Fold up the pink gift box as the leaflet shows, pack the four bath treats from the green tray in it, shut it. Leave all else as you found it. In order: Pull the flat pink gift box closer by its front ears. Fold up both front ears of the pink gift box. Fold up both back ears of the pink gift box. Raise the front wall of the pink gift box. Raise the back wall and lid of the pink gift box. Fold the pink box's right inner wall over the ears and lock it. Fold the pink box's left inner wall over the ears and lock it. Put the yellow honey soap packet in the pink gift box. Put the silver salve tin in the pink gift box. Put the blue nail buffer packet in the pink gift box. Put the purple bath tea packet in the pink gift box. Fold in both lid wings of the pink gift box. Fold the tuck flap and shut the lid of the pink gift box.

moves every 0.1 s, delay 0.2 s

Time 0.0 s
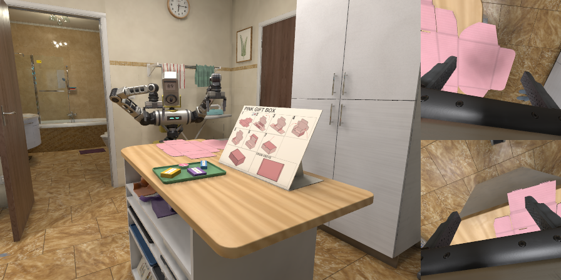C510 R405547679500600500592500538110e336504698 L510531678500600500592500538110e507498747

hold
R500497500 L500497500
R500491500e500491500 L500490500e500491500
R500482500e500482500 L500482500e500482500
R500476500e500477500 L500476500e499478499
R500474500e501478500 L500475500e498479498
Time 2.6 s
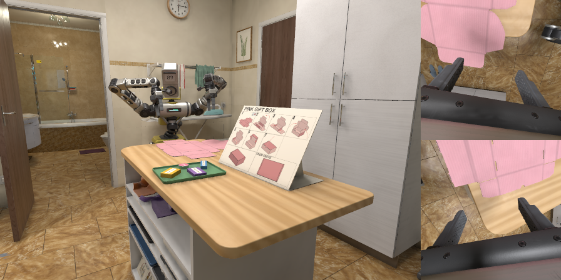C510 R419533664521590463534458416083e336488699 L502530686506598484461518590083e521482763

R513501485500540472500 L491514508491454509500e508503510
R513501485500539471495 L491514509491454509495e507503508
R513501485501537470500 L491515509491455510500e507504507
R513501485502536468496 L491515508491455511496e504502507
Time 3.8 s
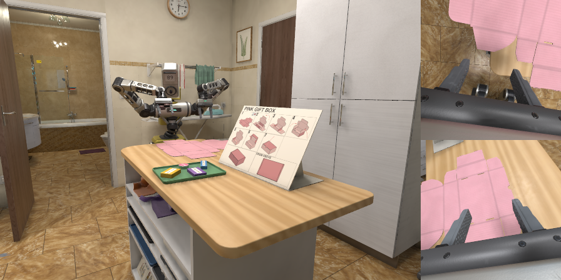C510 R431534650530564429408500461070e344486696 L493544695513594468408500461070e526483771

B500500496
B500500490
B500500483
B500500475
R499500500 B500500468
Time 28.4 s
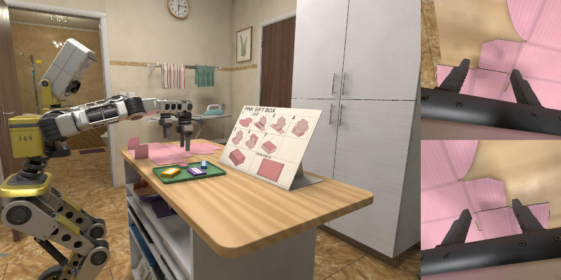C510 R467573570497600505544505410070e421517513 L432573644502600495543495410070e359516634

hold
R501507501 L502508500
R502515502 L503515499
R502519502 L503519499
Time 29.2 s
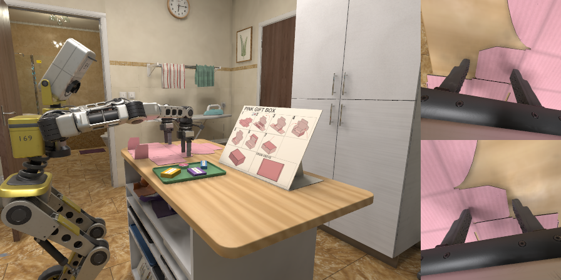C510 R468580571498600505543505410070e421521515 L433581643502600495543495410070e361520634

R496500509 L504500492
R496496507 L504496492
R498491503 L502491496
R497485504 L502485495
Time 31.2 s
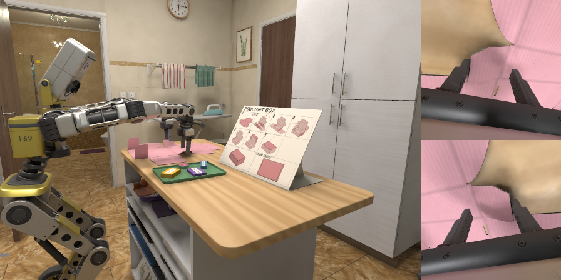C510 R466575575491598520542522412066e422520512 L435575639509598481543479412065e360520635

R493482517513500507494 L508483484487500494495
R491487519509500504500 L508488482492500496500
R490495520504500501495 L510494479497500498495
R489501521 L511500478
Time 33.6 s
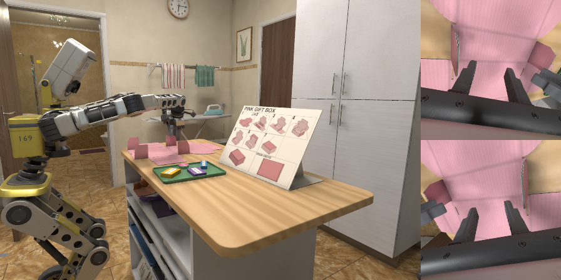C510 R453561589489593535541536416045e421514510 L442561619518592466540462417048e361515632

R475495467495501488497 L482497504507500501510
R467497466495502486500 L480500501509500502500
R460500468496502485497 L479505498512499503512
R456502470497502485500 L482509494513499504500
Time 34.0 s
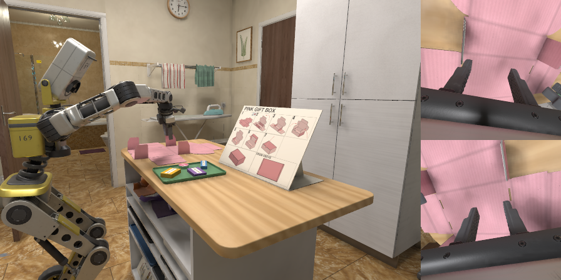C510 R444558577505596529544524413042e421502495 L436560620517595475541470414062e355511637

R455502471497502485500 L487512488512500505512e501487491
R455503471497502485500 L492515485510500505500
R455503471497502485497e474469495 L494516485510499505504
R464502477498502488500e477474501 L495513489508499504500
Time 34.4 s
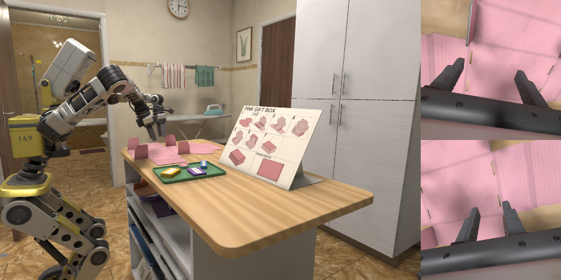C510 R428559566526593525545511411039e413489482 L429564618513599491543486411086e352505637

R477501485498501492500 L497508493505500503500
R489501493 L499504497
hold
hold
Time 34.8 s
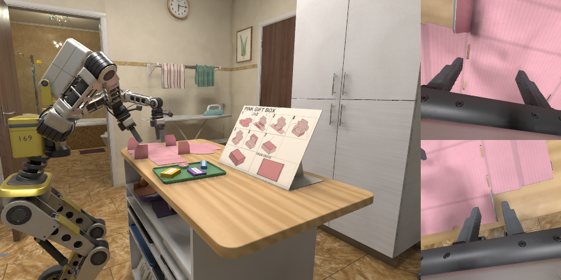C510 R413559556544587522544500410036e404479481 L427570613506600503544500410090e355503632

R500500500500501500500
hold
R500500500500500500500
R500501500500500500494
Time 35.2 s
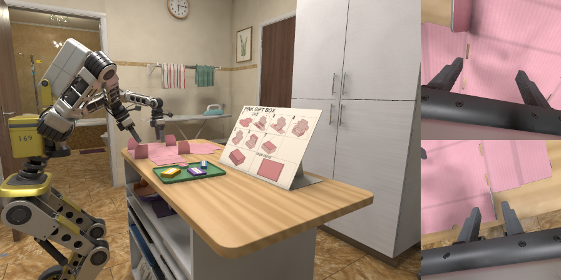C510 R412559556544587521543500410036e404478482 L427570612506600503544500410090e356503632

R500506500 L502506495
R499513500500499500496 L505514489
R499517500 L507519485
R499517500500500500497 L507520485
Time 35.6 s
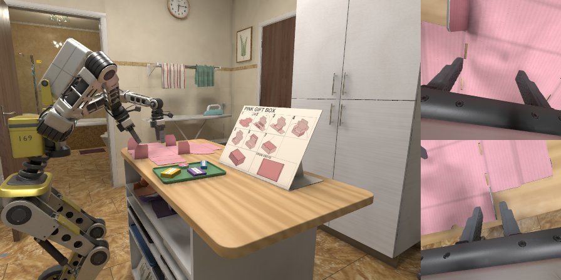C510 R412561556544587521543500410026e404479482 L428571611506600503544500410090e356504632

R499518501 L505521489
R500517501 L503523494
R500514501 L501519498
R500509500 L500514499
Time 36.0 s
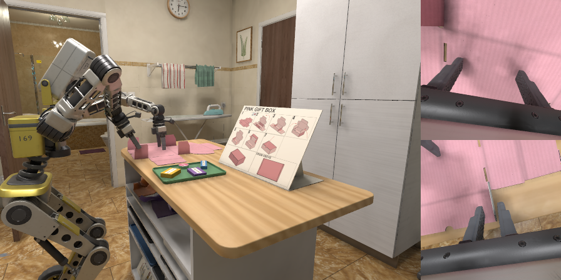C510 R412569556544587521544500410023e406481486 L430580606506600503544500410090e361508628

L500515500
R501502501
R501501501500500501477
hold
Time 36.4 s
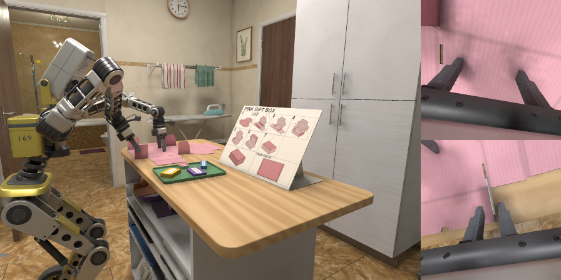C510 R412572556544587522544500410023e408482489 L430581606507600503544500410090e361509628

hold
hold
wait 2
R504497504500500500504
R507494506500500501500e497497498
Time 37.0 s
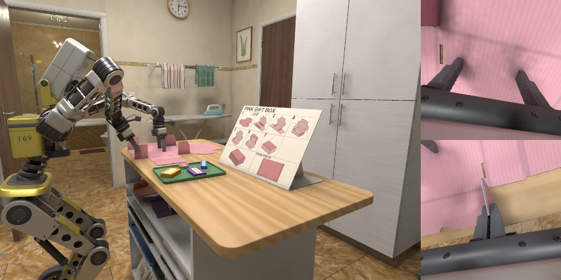C510 R412572556544587521544500410002e408482489 L430581606507600503544500410090e362509628

R514490509500500501500
R520487512501500502500
R524488515501500502500
R528490516500500502500
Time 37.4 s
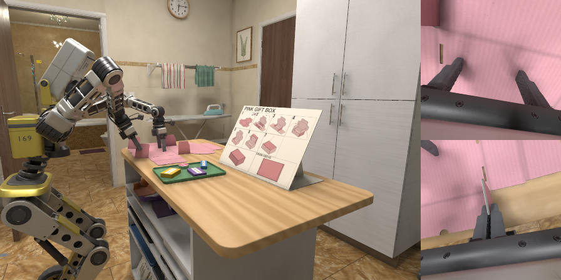C510 R414570557541589519544499410003e408482488 L431581606507600503544500410090e362509628

R529495518500501504504
R530500518500501505500 L498515498
R529506517500501504500
R527511516499501505500
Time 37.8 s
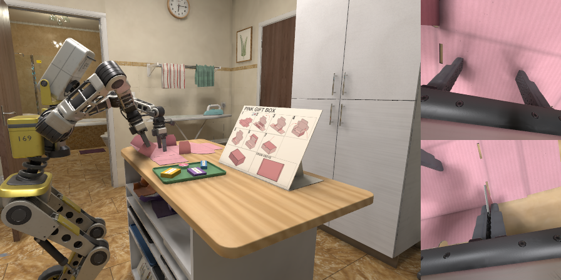C510 R424567561533593515545499411004e411486487 L431581606508600504545500411090e362509628

R524516514498501506500
R520519512498502505500
R516520509498502504500
R511519507498501504500
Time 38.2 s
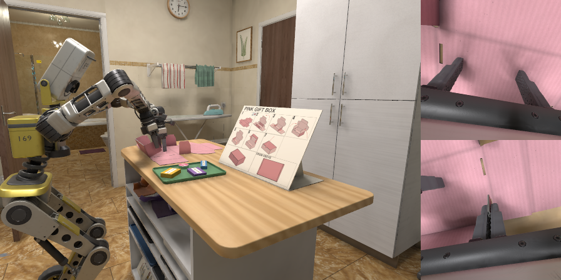C510 R433570566524596512545500411004e416493492 L431581606508600504545500411090e362509628

R506514505
hold
R500507503
hold
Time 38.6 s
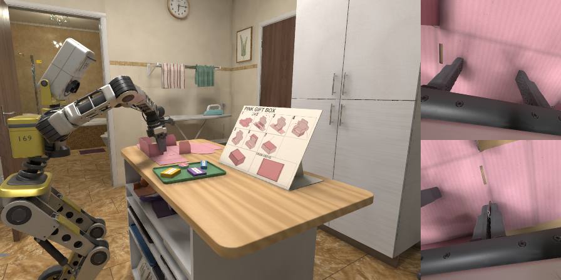C510 R437575568519598510545500411003e418498495 L431581606508600504545500411090e362509628

R500507502500502500506
R501512503
R502517503e500502507
R498521501499501500506
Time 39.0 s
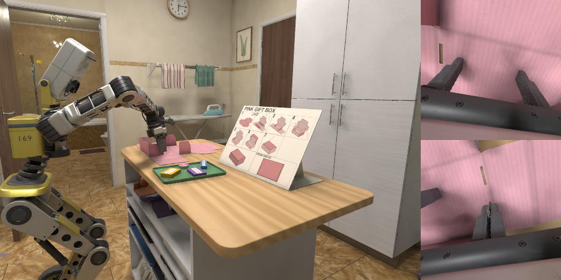C510 R437575568520598510544501410003e418498495 L431581606508600504545500411090e362509628

R493523499 L497513499
R491525496 L496502503
R492522497 L493491510
R494514498500500500506 L488486528
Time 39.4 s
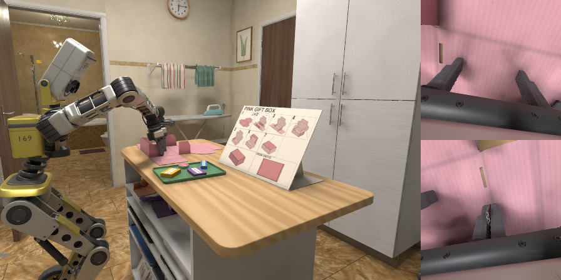C510 R437580568520597510544501410003e419499496 L431581606507600504544500410090e362509628

R494514498 L486486541
L494492547
L507492543
L522492533502500498500
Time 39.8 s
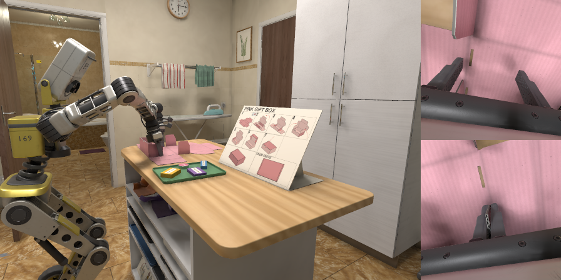C510 R436581568521597510544500410003e419499497 L426576618507600503544500410090e355507635

L533491524503500495500
L537495519
L535501517
L522504510
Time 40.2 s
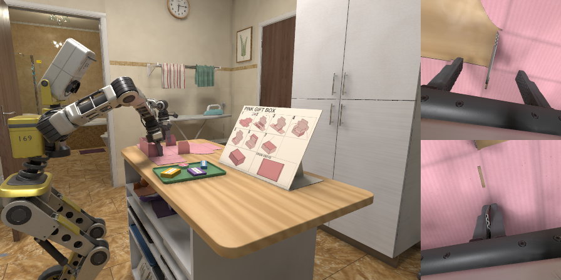C510 R436581568521597511544500410003e419499497 L436573632511599505544500410090e357510634

L509502503
hold
hold
hold
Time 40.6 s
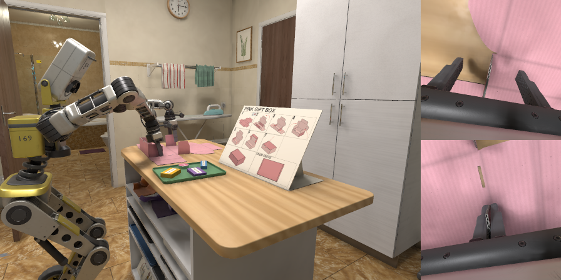C510 R436581568521597511544500410003e419499497 L443573636511599505544500410090e366517626

hold
hold
L501502501
hold
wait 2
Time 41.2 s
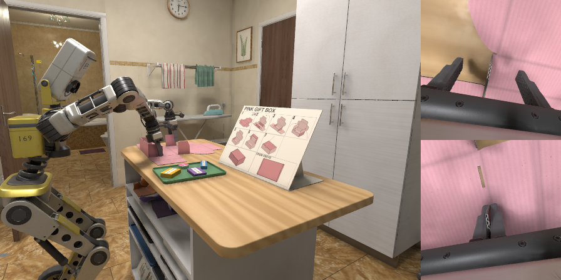C510 R436581568521597511544500410003e419499497 L443573636511599505544500410090e366517626

L501501500500500500460
L501501500500500500460
L501501500500500500460
L500501500500500500460
L500501500500500500460
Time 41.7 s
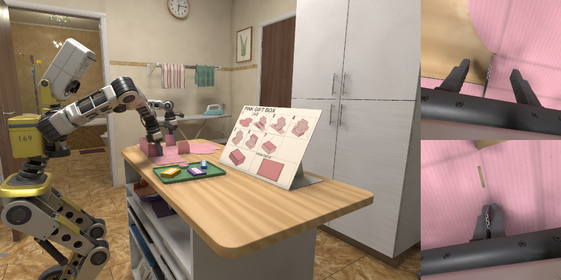C510 R436581568521597511544500410003e419499497 L443573636511599505544500410054e366517626

L501500501500500500484
hold
hold
hold
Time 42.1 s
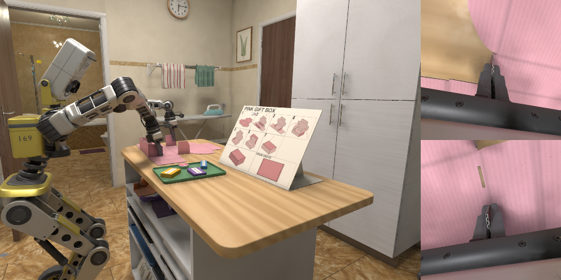C510 R436581568521597511544500410003e419499497 L443573635511599505544500410002e365517626

hold
L497498499499500502504
L494495498499500503500
L489492495499500502500
L485490491500500500500
L482490488500501498500e478477517
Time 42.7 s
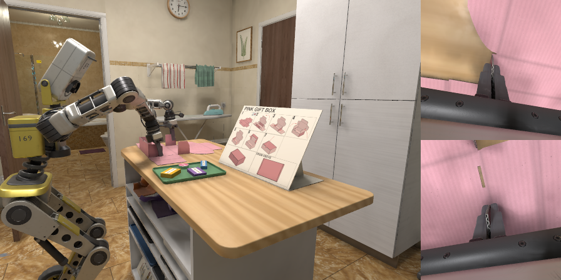C510 R436581568521597512544502410003e419499496 L442572636510599506544500410002e365516627

L480491485500502497504
L478495484501502495504
L477498482501502494504
L477503482501503493500
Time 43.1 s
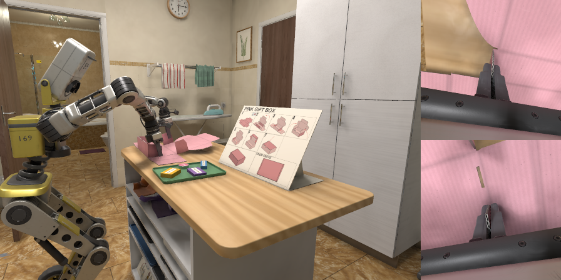C510 R435581568520597513546503411003e419499495 L436569634515598510546502411003e356507634

L478507482501503493500
L480511482502503493500
L482517483502503493500e483499511
L484521486501503493500e487508513
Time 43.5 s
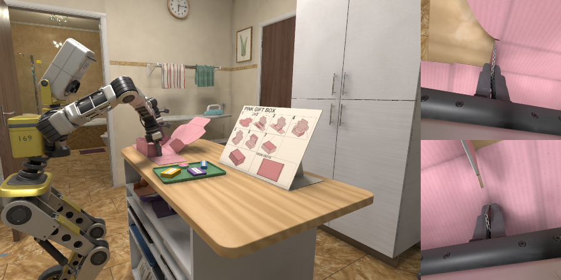C510 R435581568521597512545501411003e419499496 L427568630528595516546502411004e344500640

L488525488501504494500e490515514
L493528490501504495500e496520513
L499529493500503496500
L504528497499503497500
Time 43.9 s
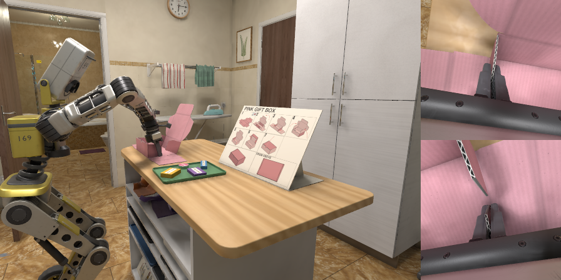C510 R435581568521597512545501411003e419499496 L420571626541588523546501411004e337500645

L507523499500503498500
L506518499
L504514499499502501500
hold
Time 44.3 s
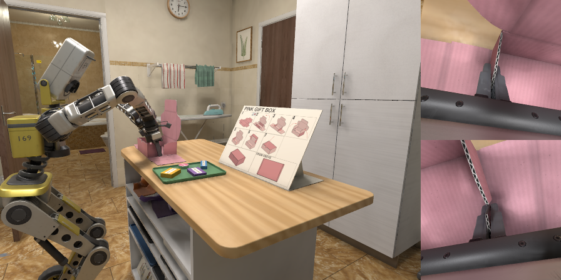C510 R435581568521597511544501410003e419499496 L420577625548584525545500411003e337504647

L503512500
L503512500499501502507
L503513500
L503513500
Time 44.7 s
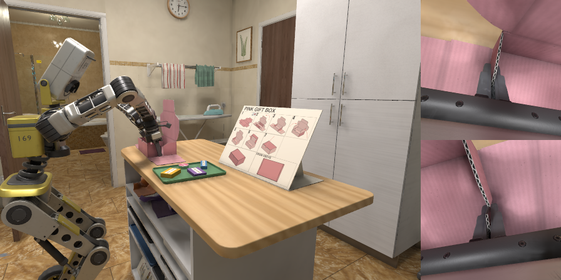C510 R435581568521597511544500410003e419499497 L420577625549584525545500411002e337505647

hold
hold
hold
R499508502499500501527 L503512500500501500490
R498499503499499501500 L503511500
